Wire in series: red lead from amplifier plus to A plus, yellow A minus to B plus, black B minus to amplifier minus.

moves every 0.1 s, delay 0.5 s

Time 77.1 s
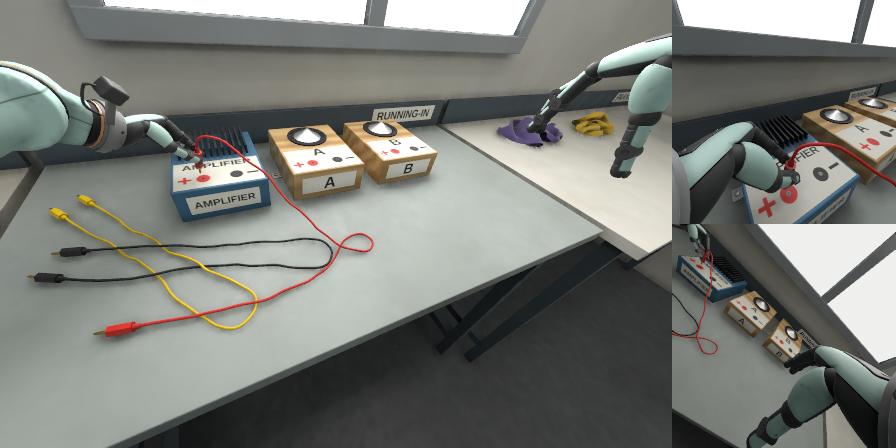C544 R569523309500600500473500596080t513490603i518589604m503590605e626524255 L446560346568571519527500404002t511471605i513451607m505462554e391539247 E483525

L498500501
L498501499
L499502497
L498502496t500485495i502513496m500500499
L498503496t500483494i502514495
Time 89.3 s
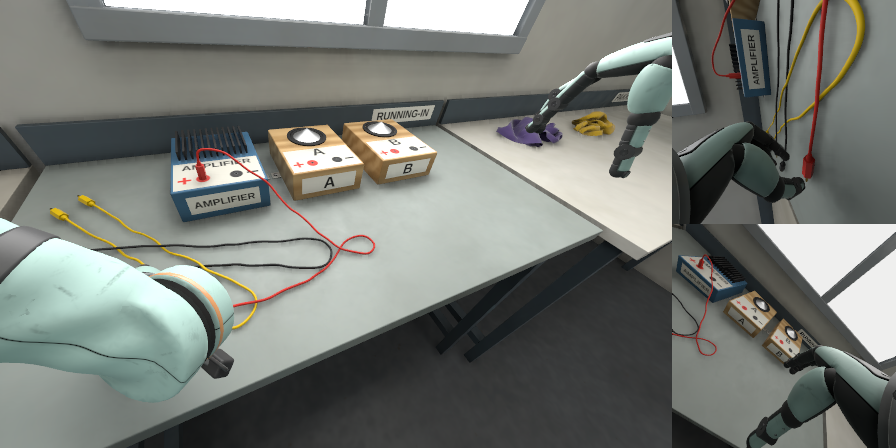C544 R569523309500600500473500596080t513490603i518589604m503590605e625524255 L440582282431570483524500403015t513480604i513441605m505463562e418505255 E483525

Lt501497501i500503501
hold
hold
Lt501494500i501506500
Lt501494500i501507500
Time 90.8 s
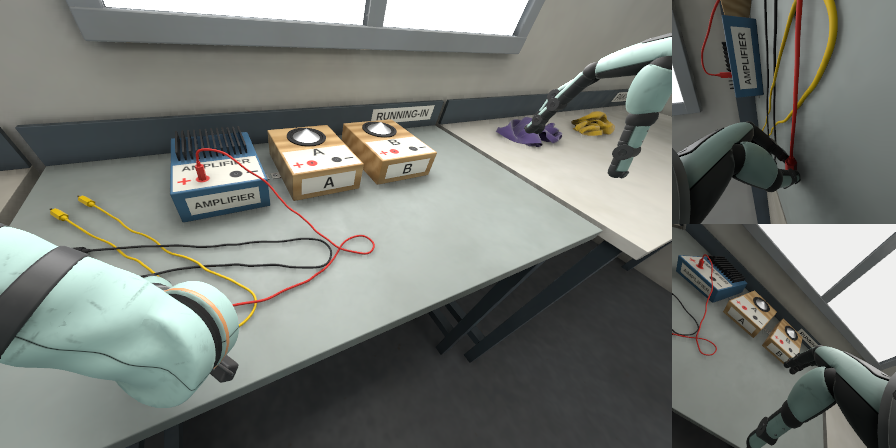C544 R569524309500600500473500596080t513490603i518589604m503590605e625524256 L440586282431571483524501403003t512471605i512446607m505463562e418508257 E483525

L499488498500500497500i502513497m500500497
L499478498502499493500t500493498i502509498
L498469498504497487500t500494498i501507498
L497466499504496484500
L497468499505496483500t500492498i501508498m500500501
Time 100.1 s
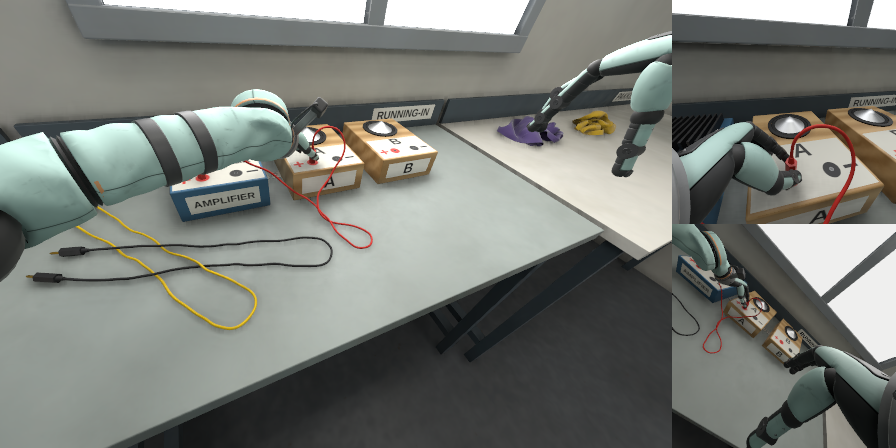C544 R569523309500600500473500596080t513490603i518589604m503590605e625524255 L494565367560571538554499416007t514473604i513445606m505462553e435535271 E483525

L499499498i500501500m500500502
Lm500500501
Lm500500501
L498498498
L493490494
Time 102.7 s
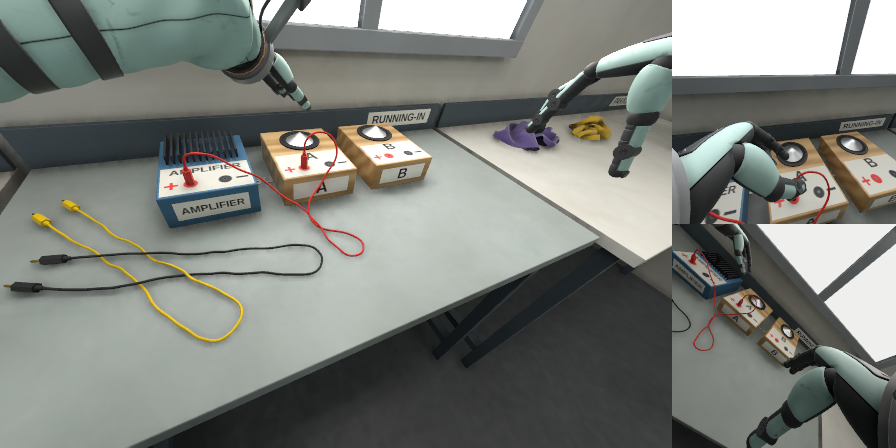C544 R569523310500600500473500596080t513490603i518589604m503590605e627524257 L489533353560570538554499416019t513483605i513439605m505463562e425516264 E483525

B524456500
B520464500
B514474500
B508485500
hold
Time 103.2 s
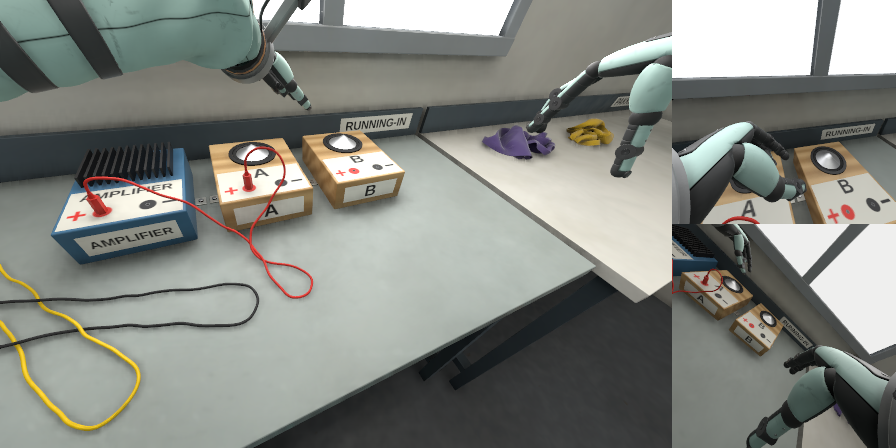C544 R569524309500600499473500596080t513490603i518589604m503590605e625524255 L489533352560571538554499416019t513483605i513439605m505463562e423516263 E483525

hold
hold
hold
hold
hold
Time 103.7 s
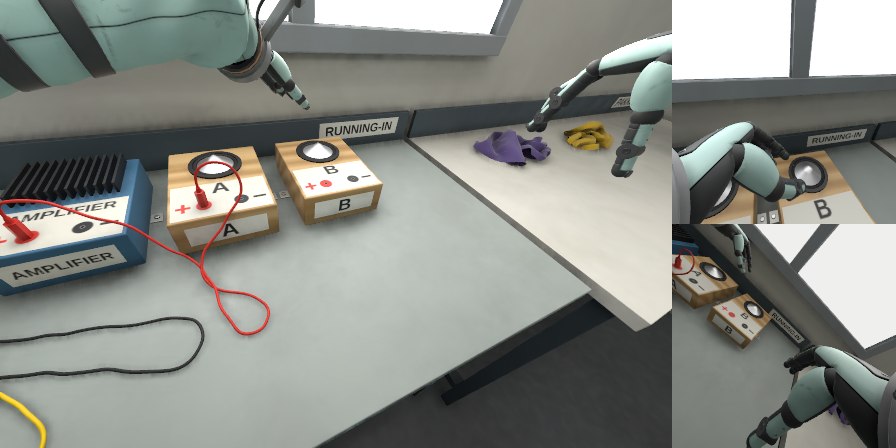C544 R568523308500600500473500596080t513490603i518589604m503590605e624523254 L488533351560571538554499416019t513483605i513439605m505463562e422515262 E483525

hold
hold
hold
hold
L485499493498502503500
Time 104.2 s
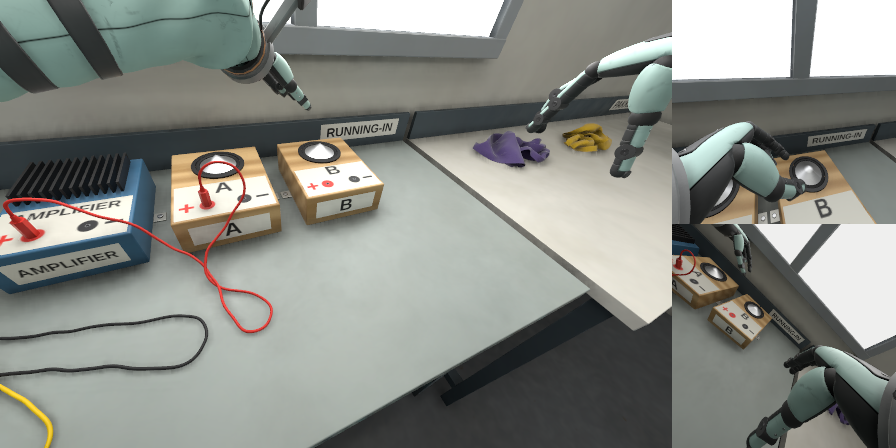C544 R569523309500600499473501596080t513490603i518589604m503590605e625524255 L489533352560571538554499416019t513483605i513439605m505463562e423516263 E483525

L469499486496505506500
L458498481495508509500
L452498479494509511500
L451499478493510513500
L452499478494510514500
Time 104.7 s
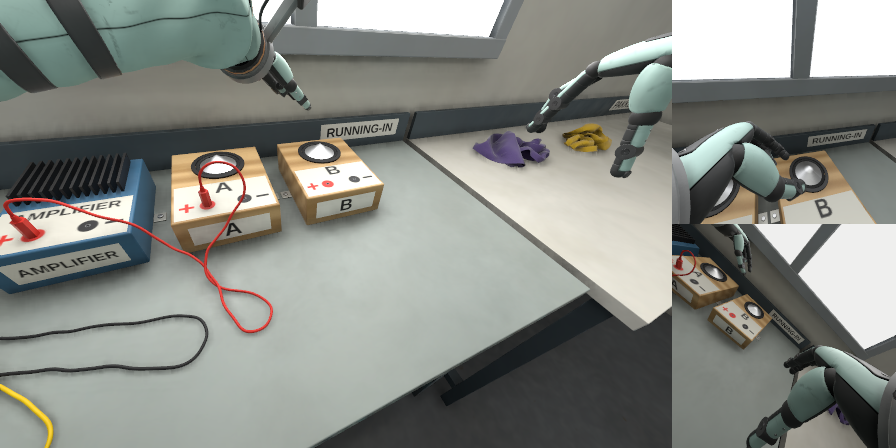C544 R569523309500600500473500596080t513490603i518589604m503590605e625524255 L486533351559572536553499415019t513483605i513439605m505463562e421516262 E483525

L452499479494510514500
L451499479494510513500
L451499478495510514500
L451499477496510514500
L452499478496509514500e483500481
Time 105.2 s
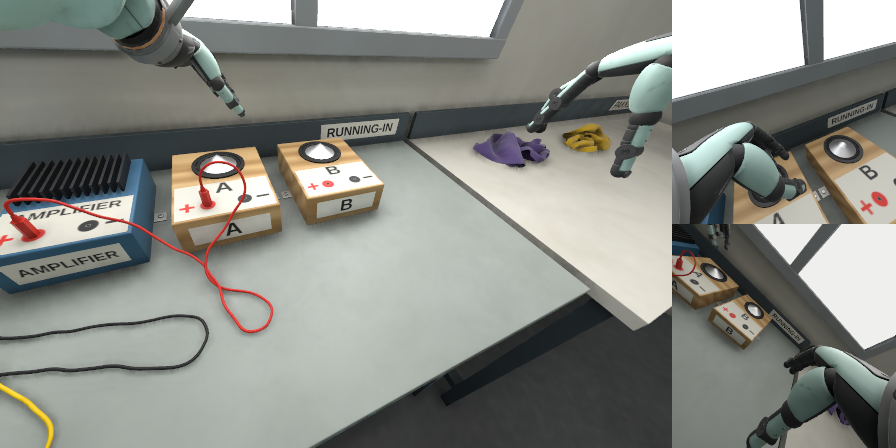C544 R569523309500600500473500596080t513490603i518589604m503590605e626524255 L462533340547586520538500408019t513483605i513439605m505463562e405516253 E483525

L452499478497509514500e484499480
L452499478497510515500
L452500478497510515500
L452500478498509514500
L453500477499509514500
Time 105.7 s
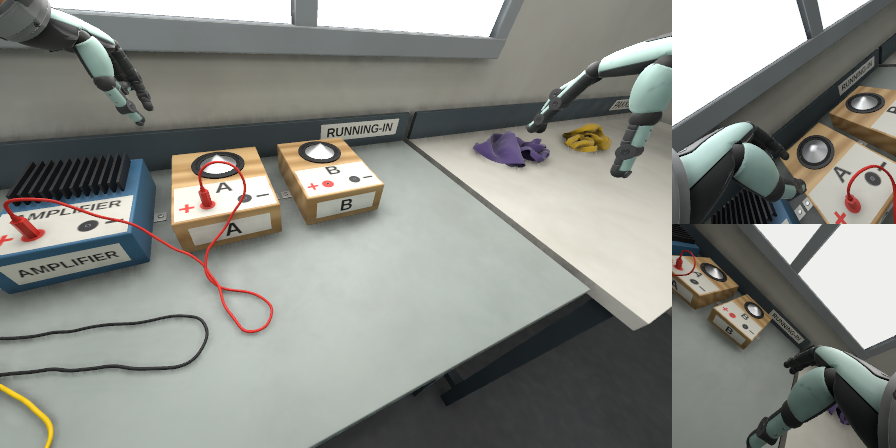C544 R569523309500600500473500596080t513490603i518589604m503590605e626524256 L435534328525597505521500402019t513483605i513439605m505463562e393516242 E483525

L453500477500510515500
L453500478500510515500
L453500478501509514500
L453501477501509514500
L452501476501510515500
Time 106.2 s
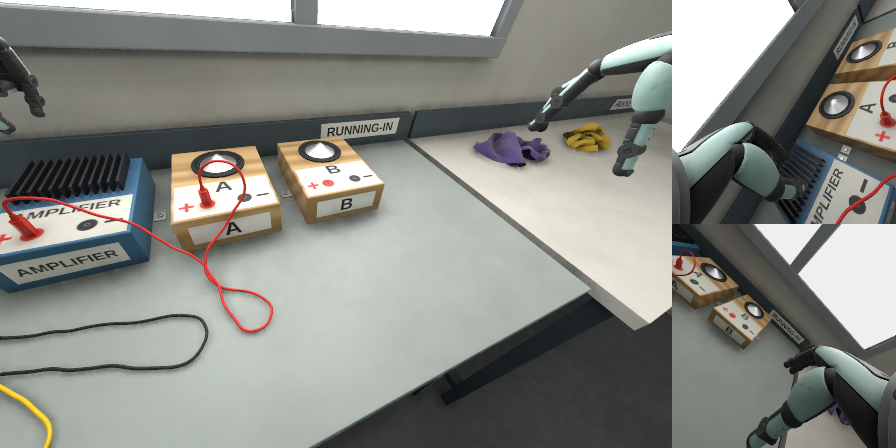C544 R569523309500600500473500596080t513490603i518589604m503590605e626524255 L408535317499600500502500400019t513483605i513439605m505463562e384518229 E483525

L453503477502510515500
L454509477503509514500
L456515478503509514500
L459523480504510514500
L462530481505510514500
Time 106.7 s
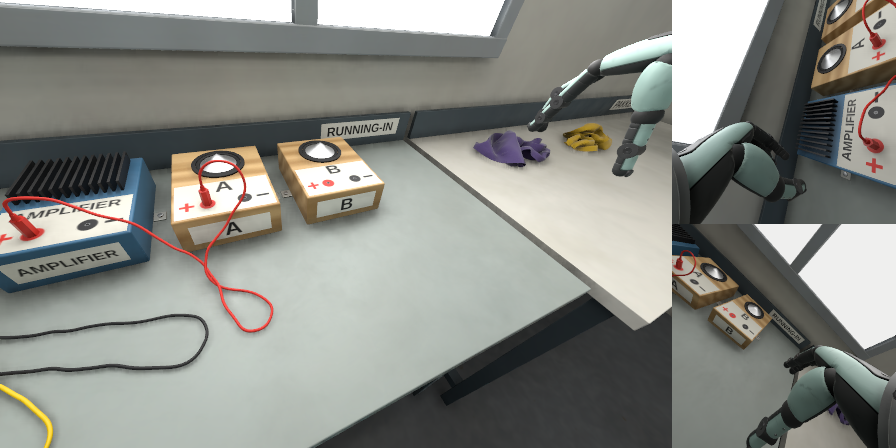C544 R569523309500600500473500596080t513490603i518589604m503590605e626524256 L380536305472596505484500401019t513483605i513439605m505463562e377521213 E483525

L468537483505510514500
L474541486505509513500
L480543489505508511500
L485541491505507509500
L489534493503505506500
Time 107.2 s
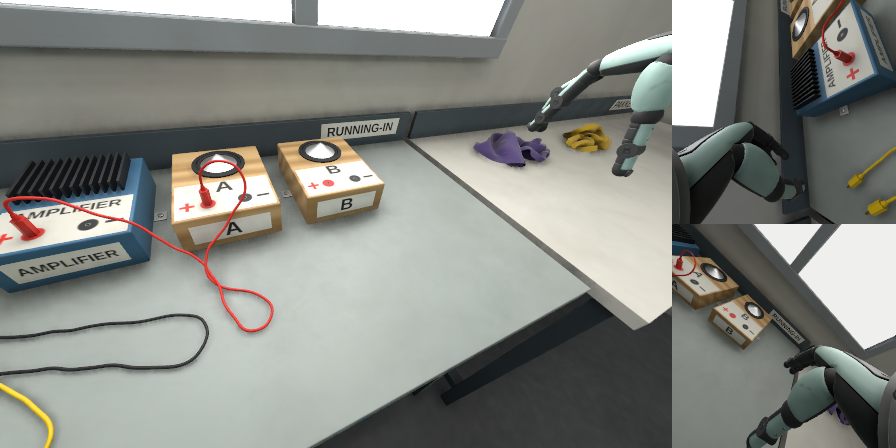C544 R569523309500600500473500596080t513490603i518589604m503590605e626524256 L356546294450584519466500406019t513483605i513439605m505463562e374524194 E483525

L492525495501503503500
L496514497
hold
L501499499
hold
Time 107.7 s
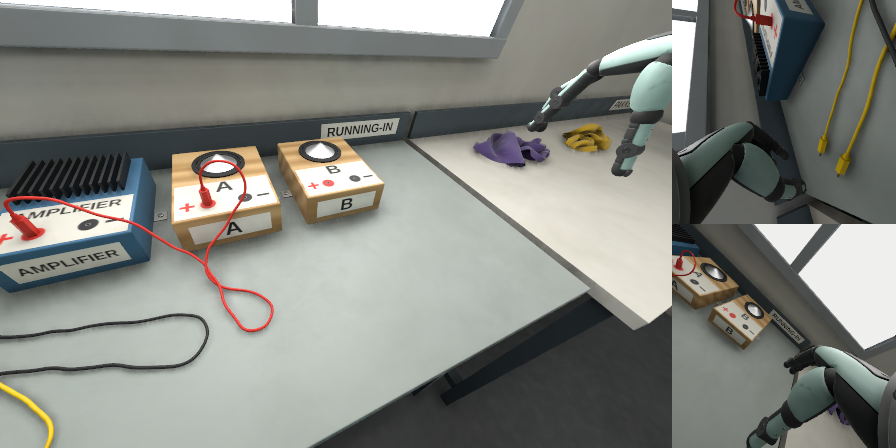C544 R569523309500600500473500596080t513490603i518589604m503590605e626524256 L345568289438571533453500412019t513483605i513439605m505463562e376524185 E483525

hold
hold
hold
L501498501
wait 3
L500511500t500496499i500503499
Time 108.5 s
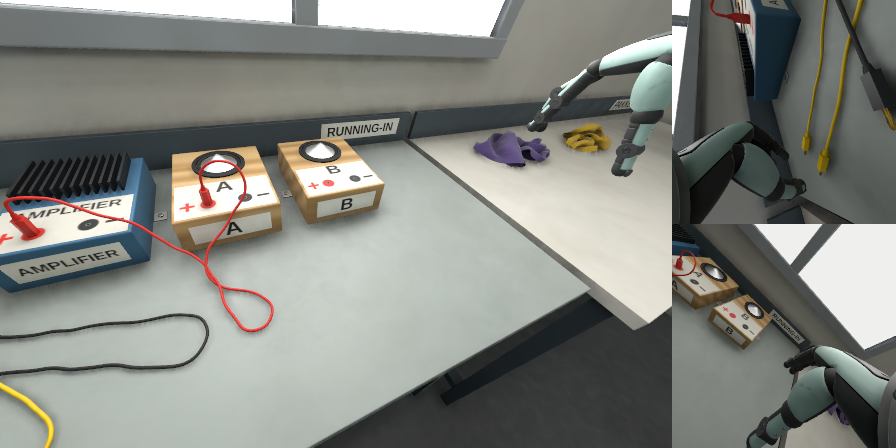C544 R569523309500600500473500596080t513490603i518589604m503590605e626524256 L344572289438571534452500412019t513483605i513439605m505463562e375525185 E483525

L498523502501501500500t500492499i501507499m500500498
L497524502t500497500i500502500m499500500
L498518500t500495499i500504500m500500499
L500512499t500503500i500498500m500500501
L501507499i500498500
L501505499
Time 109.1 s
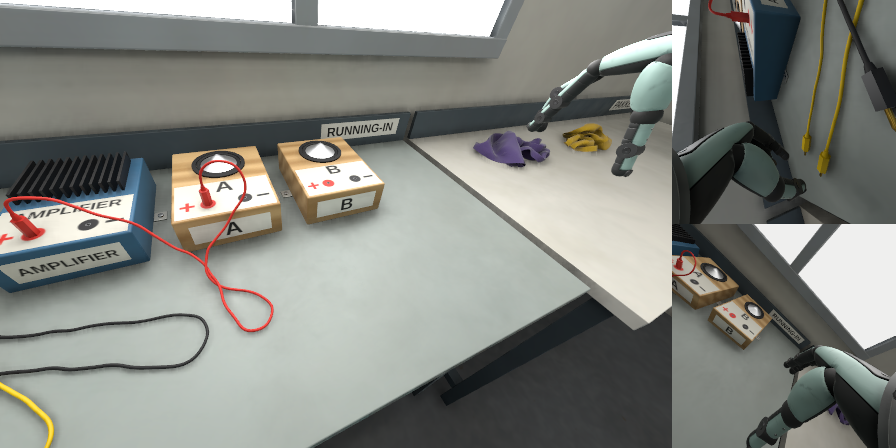C544 R569523309500600500473500596080t513490603i518589604m503590605e626524256 L343576290438571534452500412017t513481605i513440605m505463562e374526187 E483525

L501504499
L500502499
hold
hold
L500501500t501498501i500501501
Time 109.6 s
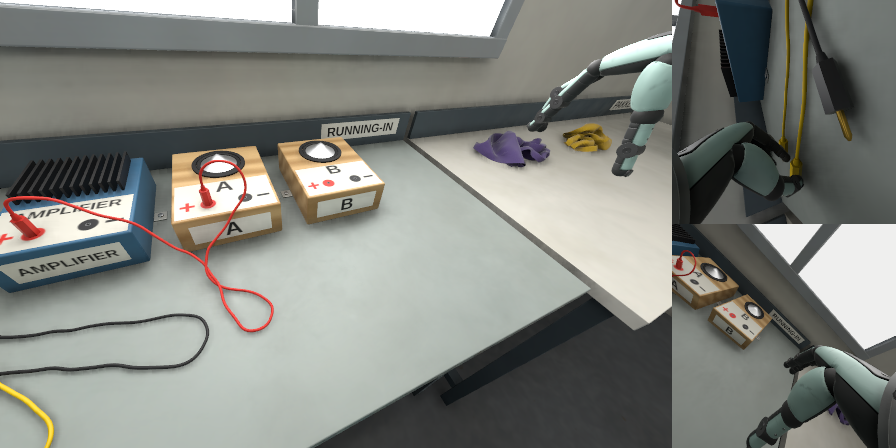C544 R569523309500600500473500596080t513490603i518589604m503590605e626524256 L343585290438571535451500413014t513479604i513442605m505463562e374528188 E483525

Lt501496500i500504500
Lt501495500
Lt501494500i500506500
hold
Lt502495500i501506500
Lt501495500i501507500
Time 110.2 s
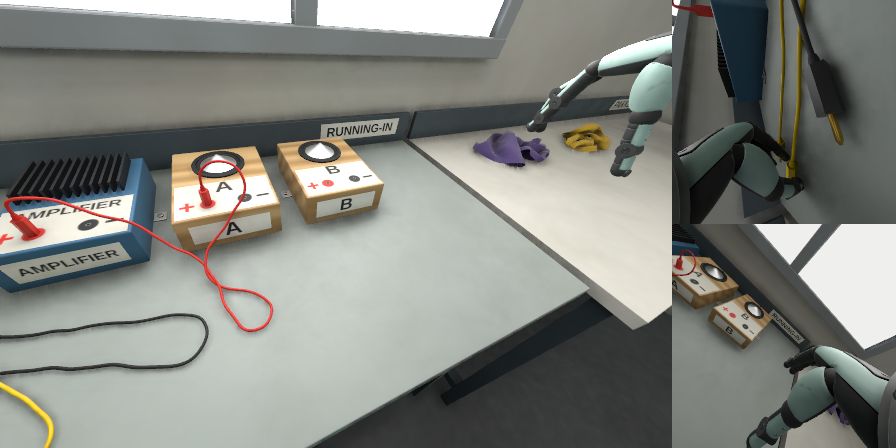C544 R569523309500600500473500596080t513490603i518589604m503590605e625524256 L343585290438570535451501413014t511479605i512442605m505463562e373528189 E483525

Lt501495500i501508500
Lt501495500i501509499
Lt501498500i502510499
Lt501495498i502510497
Lt501492497i502513496m500500497
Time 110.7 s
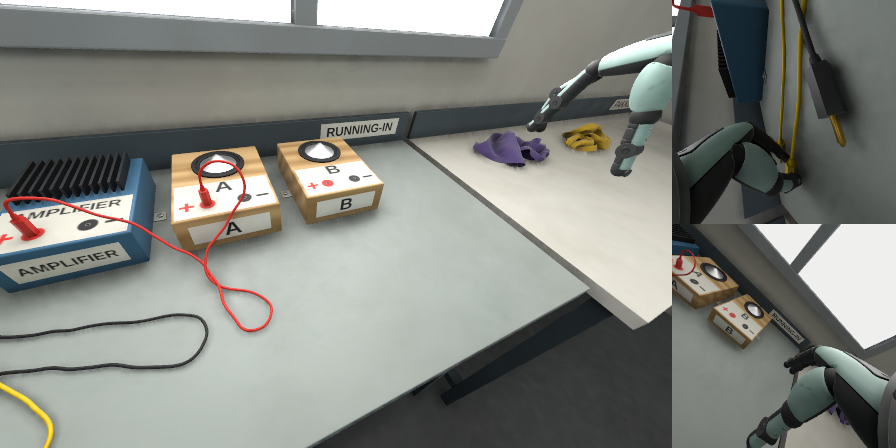C544 R569523309500600500473500596080t513490603i518589604m503590605e625524256 L343585291438570535451501413006t512473605i512445606m505463562e373528189 E483525

Lt501491497
L499500498t501490497i502513496
L499497498m500500497
L499490499499499499500
L499482499498498497500t501492498i502510497m500500497
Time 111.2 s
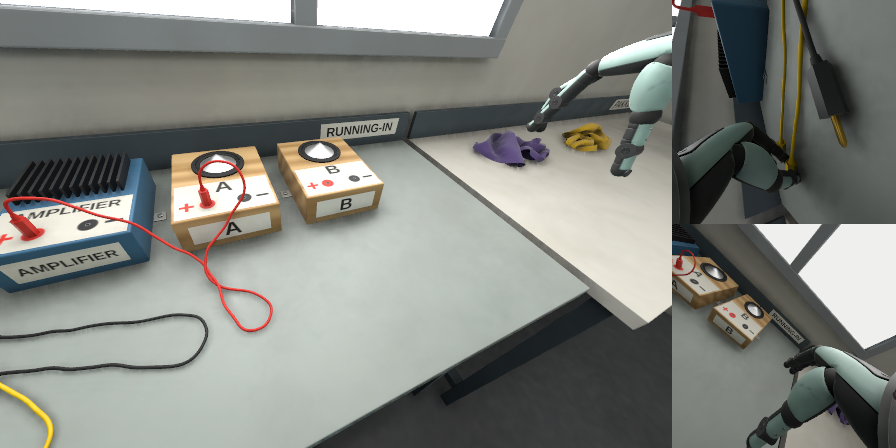C544 R569523309500600500473500596080t513490603i518589604m503590605e625524256 L343585291438570535451501413003t512471605i513448607m505463562e373528189 E483525

L500473499495496492500t500494499i501508498m500500497
L500467500493494487500m500500498
L500467501493493485500t500492498m500500499
L499471501494493486500m500500501
L500482500497496491500e500498509
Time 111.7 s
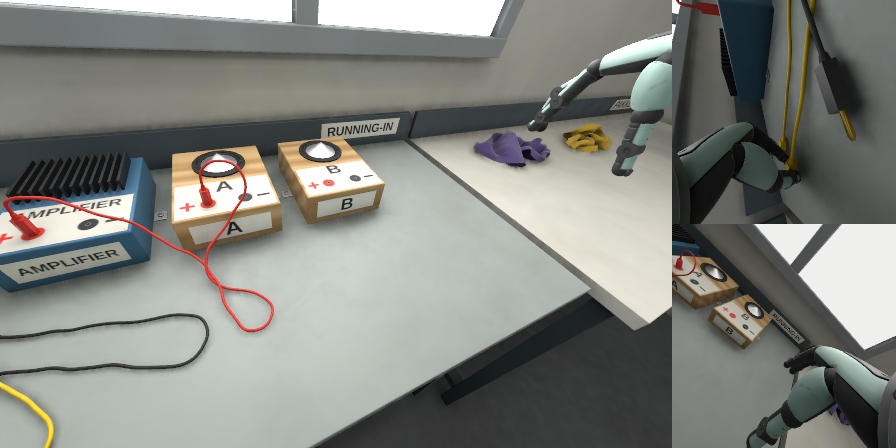C544 R569523309500600500473500596080t513490603i518589604m503590605e626524256 L343582290439572533453500412002t513471605i513449606m505463557e374527188 E483525

L500493499499498497500
hold
L501499499
hold
L502496500t500490497i501508498
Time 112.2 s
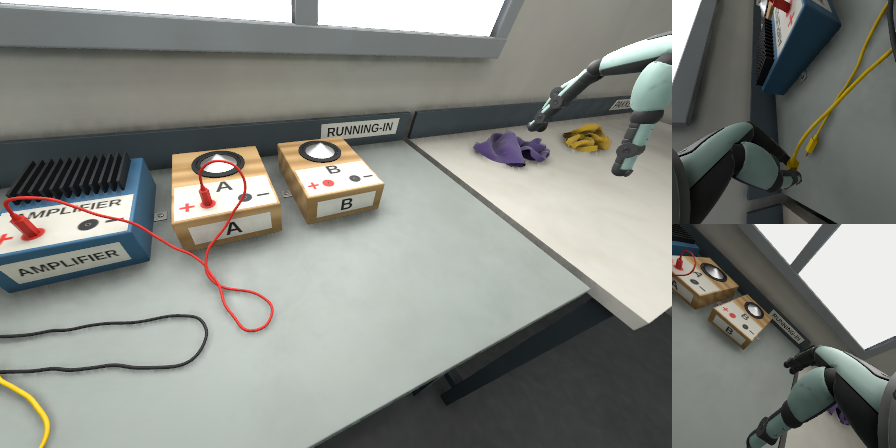C544 R569523309500600500473500596080t513490603i518589604m503590605e626524256 L343568290456588519462501407003t513472605i513450606m506463556e374527192 E483525

L509485502499499497500t500489496i502510497m500500499
L517471505498497494500
L525461508496495491500m500500498
L530457511496495488500t500489497
L534459513496494487500m500499498
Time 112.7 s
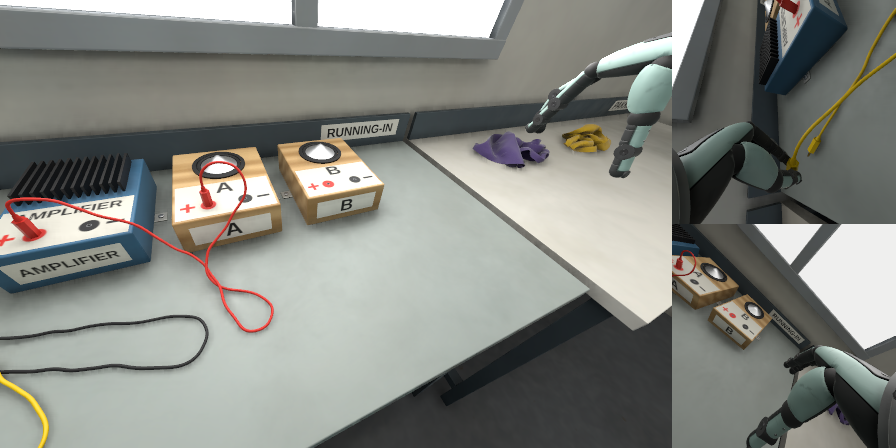C544 R569523309500600500473500596080t513490603i518589604m503590605e626524256 L343568291455588518463500407003t513472605i513450606m506463557e374526192 E483525

L537463513496494487500i501511497
L541468514496494487500t501486496i502513496
L545474515497494487500t501485495i502515495m500500499
L547481516497494487500t501484494i502516494
L548486516498494486500t502482493i503518493e507492523
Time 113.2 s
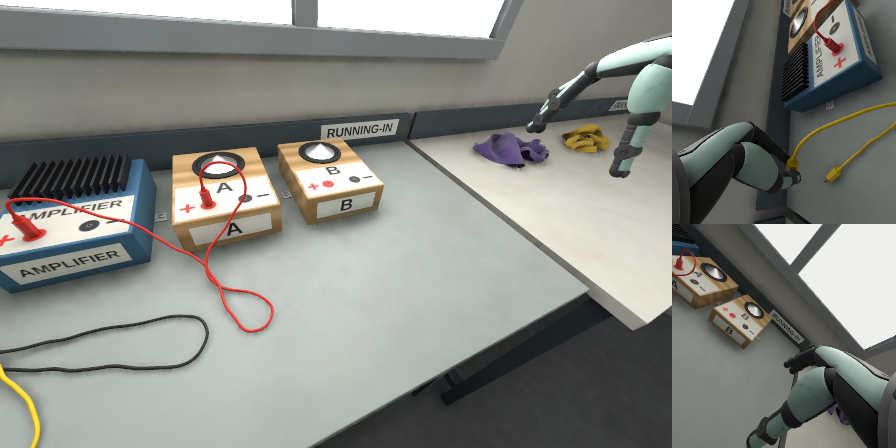C544 R569523309500600500473500596080t513490603i518589604m503590605e626524256 L357549296471595509471500404002t513471605i514450607m506463555e374525201 E483525

L549492516498494486500t502481492i504519492
L550496516498494487500
L550499517499494486500i498519492
L550499517499494486500t507483494i492517493
L549499516499494486500t507488496i491513494
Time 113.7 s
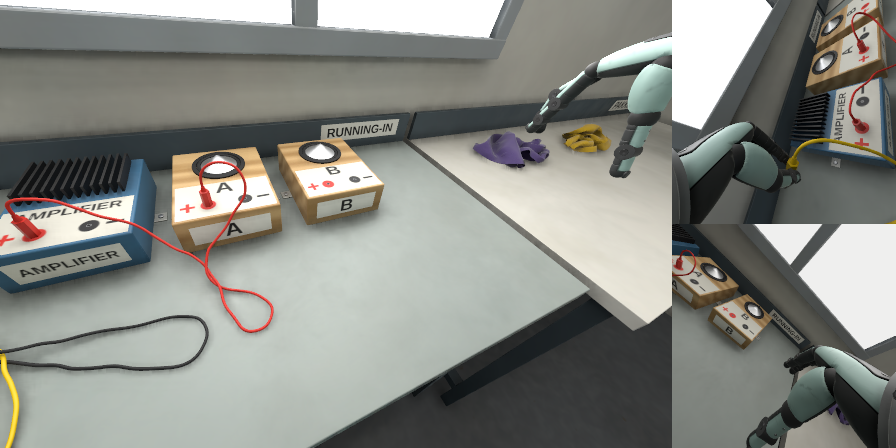C544 R569523309500600500473500596080t513490603i518589604m503590605e626524256 L382537304495600501482500402002t513471605i513450606m506462553e377521213 E483525

L549499516500494486500
L550499516500494486500i498517492e510498519
L550499516500494486500
L549500516501494486500t505486495i502512495
L549500516501494486500
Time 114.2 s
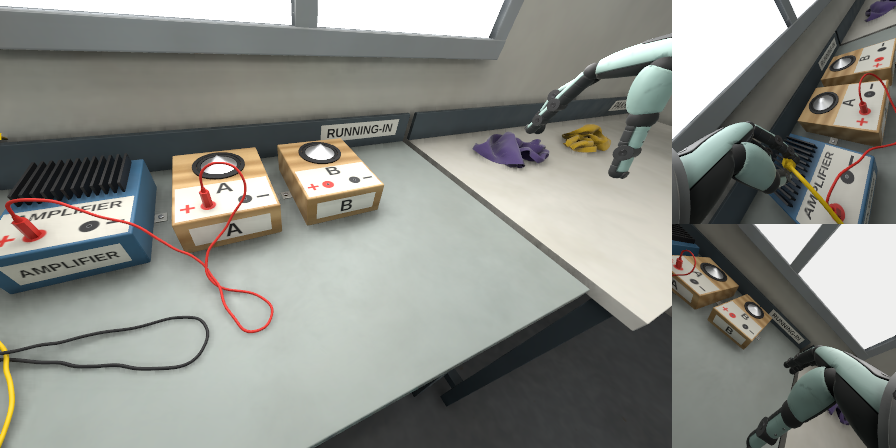C544 R569524309500600500473500596080t513490603i518589604m503590605e626524256 L410537314520598498494500400000t504466602i518453606m506462553e381520224 E483525

L549503515501494486500
L549507515502494486500
L546515514502494487500
L542522513502494487500t504486495
L533529510503494488500e506515514
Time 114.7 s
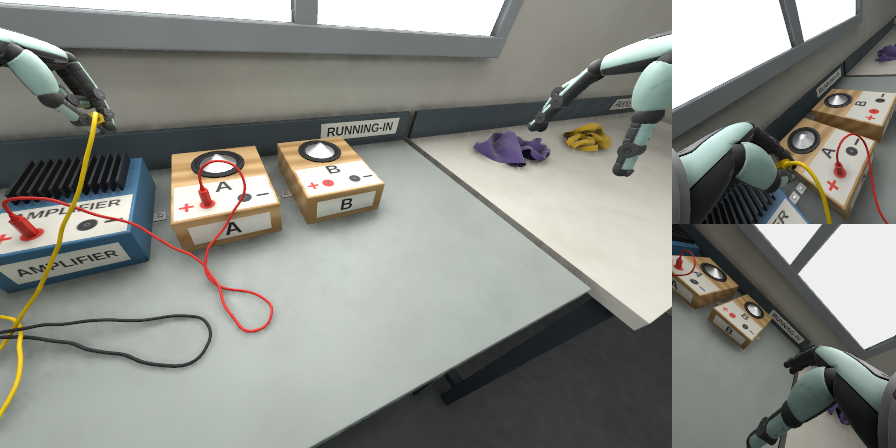C544 R569523309500600500473500596080t513490603i518589604m503590605e626524255 L438537323545589502505499400000t507466603i514457604m506462553e387519235 E483525

L522534506503495490500e501517508
L512531502502497493500e500516506
L506524500501499496500t507491498i501509497
L502513499t507495499i501505498
L500504499
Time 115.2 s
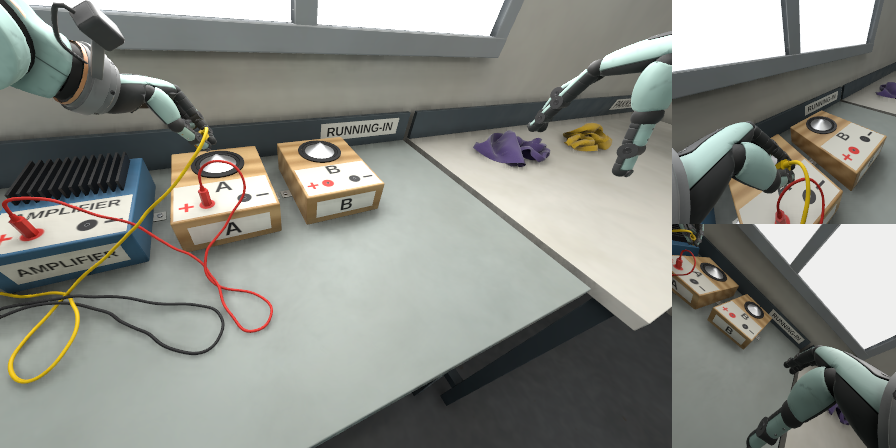C544 R569523309500600500473500596080t513490603i518589604m503590605e626524255 L463547331564576511517500401000t506466603i514457604m506462553e392524245 E483525

hold
hold
hold
hold
L499499498
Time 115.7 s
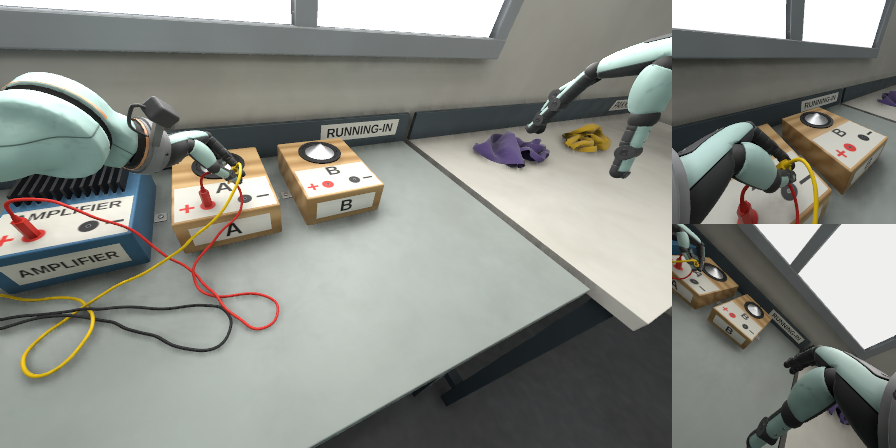C544 R569523309500600500473500596080t513490603i518589604m503590605e626524255 L467558333569571513519500402000t510468604i514457605m506462553e392529247 E483525

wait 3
L492483496499501503500
L483468494499503508500
L475461490498505511500
L467461487498507514500
L459468485498507515500t503492498i500506498
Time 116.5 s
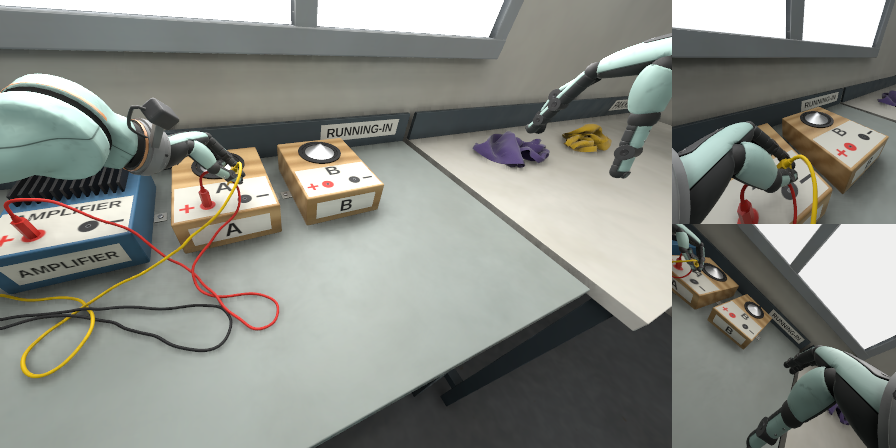C544 R569523309500600500473500596080t513490603i518589604m503590605e626524256 L467558333569571514519500402000t510468604i515457604m506462553e392529247 E483525

L455476484498507515500t503491497i501507497
L452484483499507515500t503489497i501509497
L451490482499507515500t503488496i502511496
L450495481500507516500t504486495i502512495
L450497481500507516500t504485494i502514494
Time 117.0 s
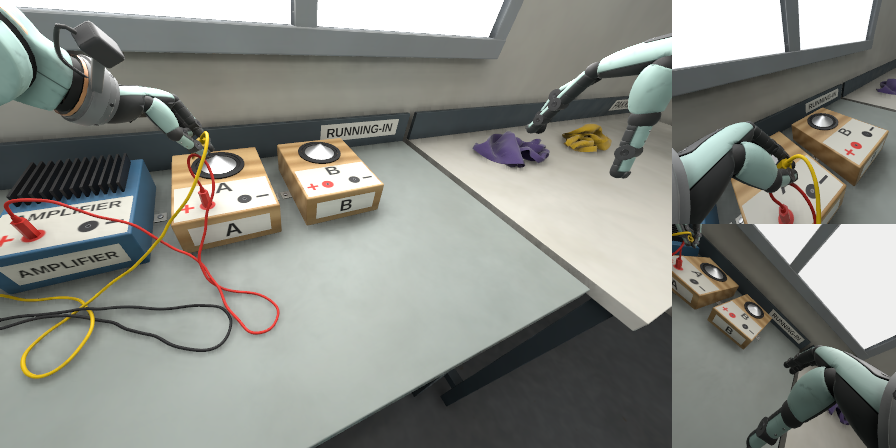C544 R569523309500600500473500596080t513490603i518589604m503590605e626524256 L454542328555583506511500401000t511468604i515457604m506462553e390520240 E483525

L450498482500506516500
L450499482501506516500e492498481
L450499481501507516500
L450498481501507515500t503487495i501511495
L450499481502506515500t504485494i502513494
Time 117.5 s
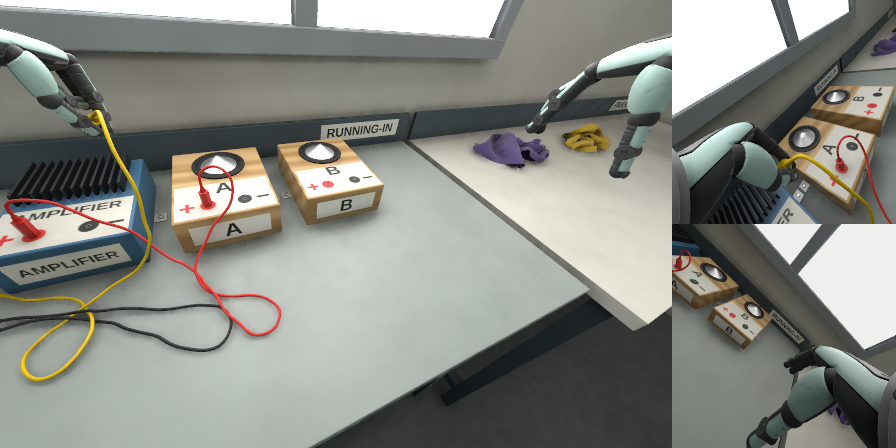C544 R569523309500600500473500596080t513490603i518589604m503590605e626524256 L427536319530595500497501400000t511467604i517458605m506462553e384519230 E483525

L451499481502506515500
L451500481503507516500t503489497i501507497
L451502481503507516500t503491498i501506498m500500499
L452508481503507515500t503493498i501504498
L454515481504507515500t502493498
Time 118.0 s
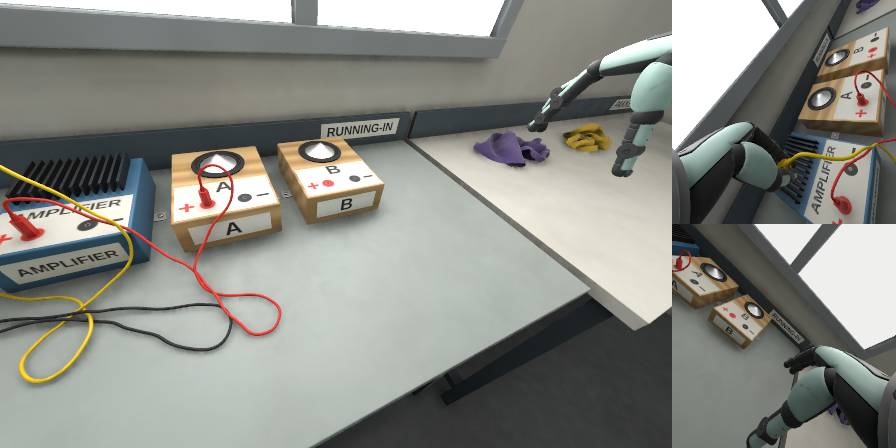C544 R569523309500600500473500596080t513490603i518589604m503590605e626524256 L398536309501600500485501401000t511467604i514458604m506462553e379519217 E483525

L458524482505506515500m500500501
L462531484505506515500
L468537487505507514500
L474543488505507514500
L479548490506507514500
